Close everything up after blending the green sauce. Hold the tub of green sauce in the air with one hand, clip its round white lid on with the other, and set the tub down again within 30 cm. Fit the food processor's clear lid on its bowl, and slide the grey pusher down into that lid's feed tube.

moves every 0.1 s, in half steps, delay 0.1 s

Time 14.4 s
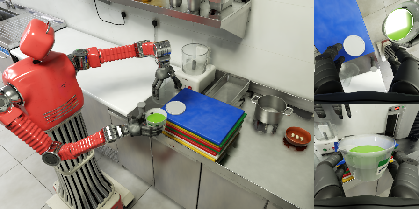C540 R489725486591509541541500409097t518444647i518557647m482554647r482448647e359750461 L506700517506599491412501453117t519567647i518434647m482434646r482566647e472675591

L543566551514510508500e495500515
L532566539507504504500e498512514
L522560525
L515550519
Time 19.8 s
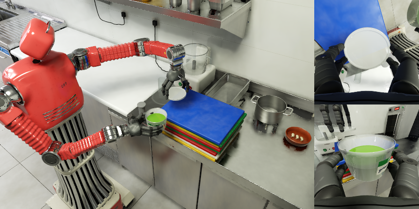C540 R489725486591509541541500409097t518444647i518557647m482554647r482448647e359750461 L517707528500600500409500459106t520562648i518440647m482442647r482562647e472673592

L458470418499500504500e504462451
L454488411499500504500
L452494408496500505500
L453494413496500505500
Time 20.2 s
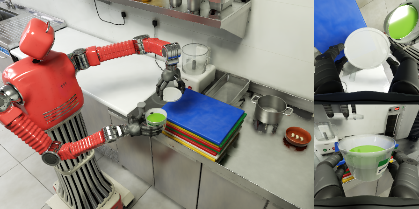C540 R489725486591509541541500409097t518444647i518557647m482554647r482448647e359750461 L509699512497600499409497459106t520562648i518440647m482442647r482562647e473664581

L454496417
L460508433499500504500t498477501i501537499m501536498r501460499
L467520450497500503500i501537499m501536498r501460499
L479528473497500503500i501537500m501536499r501460500
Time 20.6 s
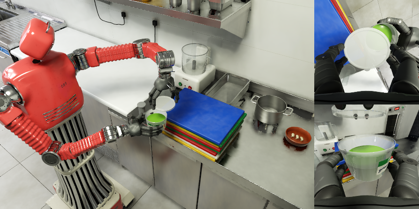C540 R489725486591509541541500409097t518444647i518557647m482554647r482448647e359750461 L499700494494600498409494459106t520562648i518440647m482442647r482562647e474664569

L485530489i501537500m501536499r501460500
L490520497499500502500i501537500m501536499r501460500
Li501538500m501537499r501460500
Li501538500m501537499r501460500
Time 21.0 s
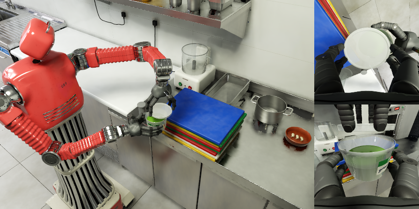C540 R489725486591509541541500409097t518444647i518557647m482554647r482448647e359750461 L496706490492600497409492459106t519562648i518440647m482442647r482561647e474667567

Li501538499m501537498r501460499
L495498503t498476502i501540499m501539498r501458499
L486502498498500499500t498475501i501541498m501540497r501457498
L476506495i501541498m501540497r501456498
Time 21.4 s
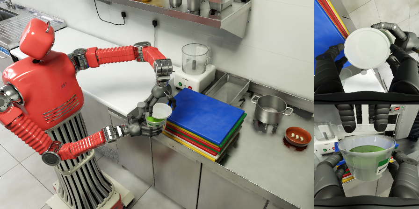C540 R489725486591509541541500409097t518444647i518557647m482554647r482448647e359750461 L496706490492600497409492459106t519562648i518440647m482442647r482561647e474667567

L475508494t499474501i501541498m501540497r501456498
L479508494i501541498m501541497r501456498
L489508497i501542498m501541497r501456498
L494508498i501542498m501541497r501456498
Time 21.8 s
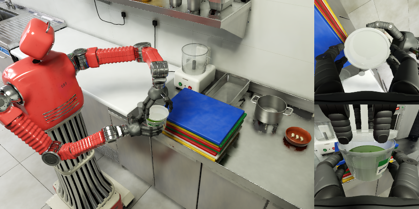C540 R489725486591509541541500409097t518444647i518557647m482554647r482448647e359750461 L492708488493600496409491459106t519562648i518440647m482442647r482561647e474668568

L494504500i501541498m501541497r501456498
L490500499i502541498m501541497r501456498
L490498497i502542498m502541497r502456498
L490498497i502542498m502541497r502456498
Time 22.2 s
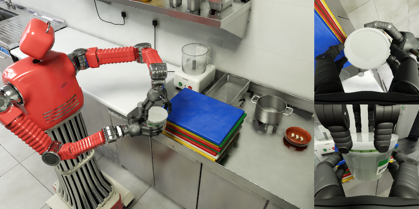C540 R489725486591509541541500409097t518444647i518557647m482554647r482448647e359750461 L491710488492600496409491459106t519562648i518440647m482442647r482561647e474669568

L492500500i502542498m502541497r502456498
L494502500501502496500i502542498m502541497r502456498
L494504500504502493500i502542498m502541497r502456498
L494506498505500491500i502542498m502541497r502456498
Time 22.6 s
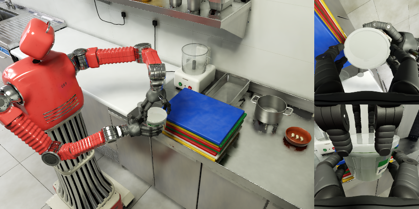C540 R488725486591509541541500409097t518444647i518557647m482554647r482448647e358750461 L490711487494600496409493459106t519562648i518440647m482442647r482561647e474669567

L494506498504500493500t498475501i502542498m502541497r502456498
L494506500502500494500i502542498m502541497r502456498
L495504503501500496500i502542498m502541497r502456498
Li502542498m502541497r502456498
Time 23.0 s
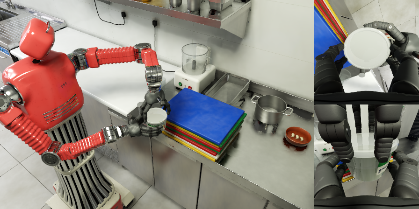C540 R488725486591509541541500409097t518444647i518557647m482554647r482448647e358750461 L490712487500600499409499459106t519562648i518440647m482442647r482561647e474669567

L496502501i502542498m502541497r502456498
Li502542498m502541497r502456498
Li502542498m502541497r502456498
L498508501i502542498m502541497r502456498
L498516501i502542498m502541497r502456498
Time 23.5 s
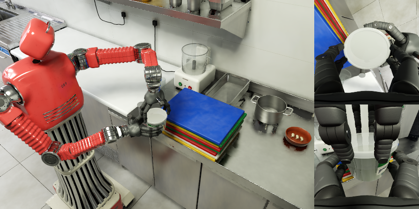C540 R488726486591509541541500409097t518444647i518557647m482554647r482448647e358750461 L490712487500600499409500459106t519562648i518440647m482442647r482561647e474669567

L499520504i502542498m502541497r502456498
L499522504i502542498m502541497r502456498
L499522504i502542498m502541497r502456498
L497524503i502542498m502541497r502456498
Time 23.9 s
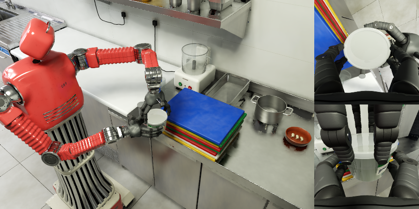C540 R489727486591510541541500409097t518444647i518557647m482554647r482448647e358750461 L490714487500600499409500459106t519562648i518440647m482442647r482561647e474670567

Lt500474501m500542497r500457498
L497518503
L497508503
L497496503
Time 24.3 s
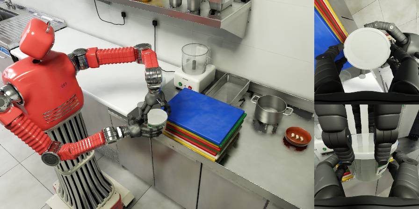C540 R489727486591510541541500409097t518444647i518557647m482554647r482448647e358750461 L490714487500600498409500459106t520562647i518440647m482442647r482561647e474670567

L498490501
L498490501e499490496
L498496501
hold
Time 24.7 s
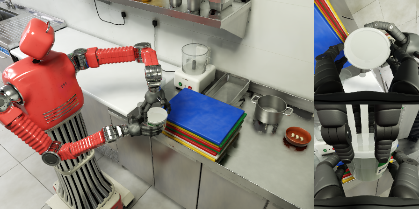C540 R489724486591508541541500409097t518444647i518557647m482554647r482448647e359750461 L490711487500600499409500459106t520562647i518440647m482442647r482561647e474668567

hold
L498496501
hold
hold
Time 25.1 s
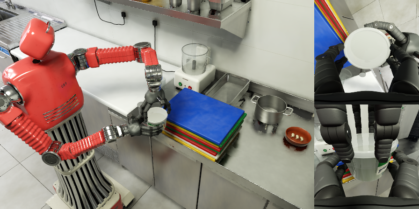C540 R489724486591508541541500409097t518444647i518557647m482554647r482448647e359750461 L490711487500600499409500459106t520562647i518440647m482442647r482561647e474668567

hold
Lt499477502i500538499m500538498r500461499
Lt499490502i500517502m500517501r500482502
Lt500501500i500500501m500500501r500500501
Li500499500m500499500r500501500
hold
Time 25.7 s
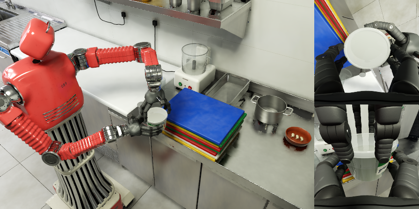C540 R489725486591509541541500409097t518444647i518557647m482554647r482448647e359750461 L490711487500600499409500459110t520564647i518438647m482440647r482563647e474668567

Lt500501500i500501500m500501500
Lt500502500i500499500m500499500r500501500
Lt500503500i500498500m500498500r500503500
Lt500502500i500497500m500498500
Li500499500r500501500
Lt499499500m500497500r500499500
L501476502
L505448504498502499500
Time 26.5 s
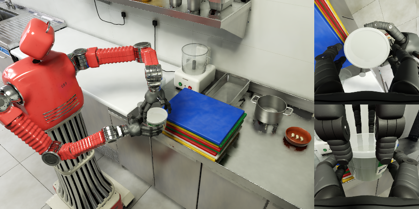C540 R489725486591509541541500409097t518444647i518557647m482554647r482448647e359750461 L490711487500600499409500459116t520567647i518435647m482437647r482566647e474668567

L511436505487502496500
L514444508475504492500t500500499
L517462512467506492500
L518478510463506491500
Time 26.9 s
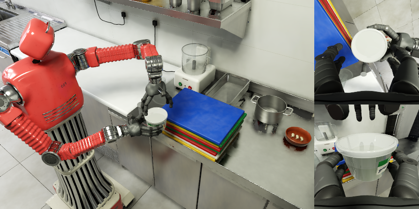C540 R489725486591509541541500409097t518444647i518557647m482554647r482448647e359750461 L493700488502600490408498460115t519566647i518435647m482435647r482565647e474665571

L517488507463506491500
L517490507463506491500
L517490507461506490500
L517492507463506491500
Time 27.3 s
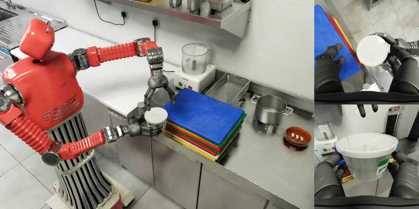C540 R489725486591509541541500409097t518444647i518557647m482554647r482448647e359750461 L497697488508593464406495466115t519566646i518435647m482435647r482565647e473669585

Re499494475 L511494505473504494500
Re499486441
Re499476420
Re501470419
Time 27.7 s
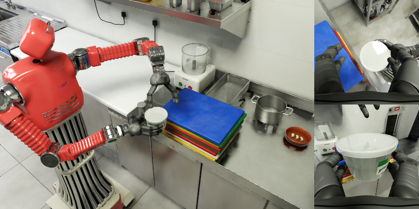C540 R489725486591509541541500409097t518444647i518557647m482554647r482448647e359748455 L500696489511584447405493469115t519566646i518435647m482435647r482565647e471673594

Re504466426
Re506464433
Re508460438
Re509458444
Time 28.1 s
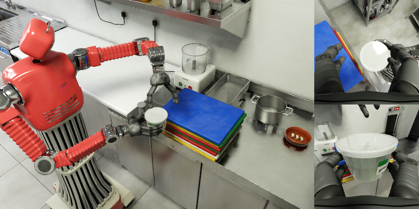C540 R489725486591509541541500409097t518444647i518557647m482554647r482448647e359742440 L500696489511584447405493469115t519566646i518435647m482435647r482565647e471673594

Re509458450
Re509460457
Re509464463 L498496501
Re509464469
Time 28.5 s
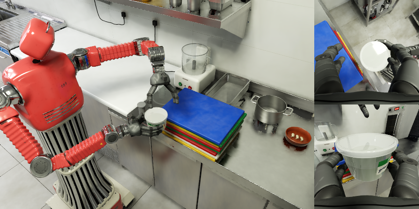C540 R489725486591509541541500409097t518444647i518557647m482554647r482448647e361733430 L500696489511584447405493469115t519566646i518435647m482435647r482565647e471673594

Re508466473
Re509466476
Re509470478
Re508470481
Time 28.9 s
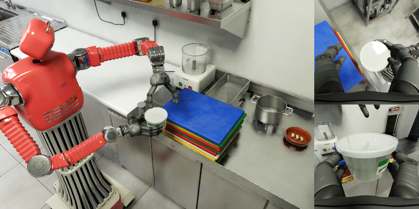C540 R489725486591509541541500409097t518444647i518557647m482554647r482448647e363726424 L500696489511584447405493469115t519566646i518435647m482435647r482565647e471673594

R498496501e509470484
Re509470484
Re508472486
Ri501458496m501459495r501539495e508472486
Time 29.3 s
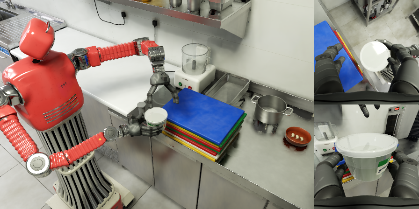C540 R489725486591509541541500409097t518444647i518557647m482554647r482448647e364720420 L500696489511584447405493469115t519566646i518435647m482435647r482565647e471673594

R499496502i501458496m501459495r501539495e510472488
R506496514i501458496m501459495r501539495e516478501 L503496503489502497500
R515496532i501458496m501460495r501539495e526488518 L511492505473504492500
R524496551i501458496m501460495r501539495 L516492509466506490500
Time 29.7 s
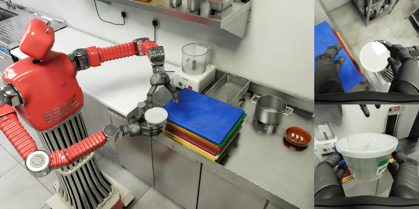C540 R489725487591509541541500409097t518444647i518557647m482554647r482448647e367715419 L500696488511583445405493470115t519566646i518435647m482435647r482565647e471674596

R530498559i501458496m501459495r501539495 L518492510463506491500
R532496560i501458496m501459495r501539495 L517492505461508490500
R533498558i501458496m501460495r501539495 L518492503461508490500
R532498560i502458496m502460495r501539495 L515492505461506490500
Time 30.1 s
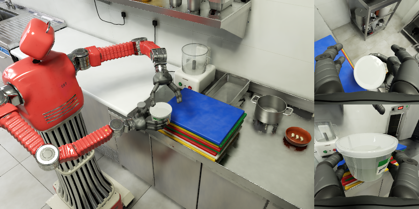C540 R496725498591509541541500409097t518444647i518557647m482554647r482448647e374716428 L504695489513565425403492476115t519566646i518435647m482435647r482565647e467679607

R531498562i502458496m502460495r502539495 L515494507463506491500
R532496560i502458496m502459495r502539495e535492558 L517492505463506491500
R530496559i502458496m502459495r502539495e535488558 L520492504463506491500
R529496557i502458496m502460495r502539495e528494559 L518492503461506490500
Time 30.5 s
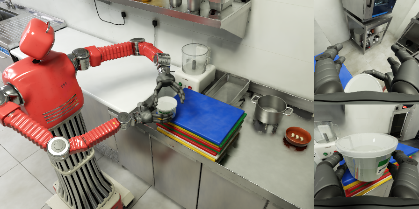C540 R503726511591509541541500409097t518444647i518557647m482554647r482448647e382716440 L508693489513541410402493483115t519566646i518435647m482435647r482565647e463683614

R527500554i502458496m502460495r502539495e523500561 L517494505461506490500
R523506542500498500500i502458496m502460495r502539495e517504555 L518494503461506490500
R515518532i502458496m502460495r502539495 L516494501463506491500
R506524514t499525500i502458496m502460495r502539495 L515494500466506490500
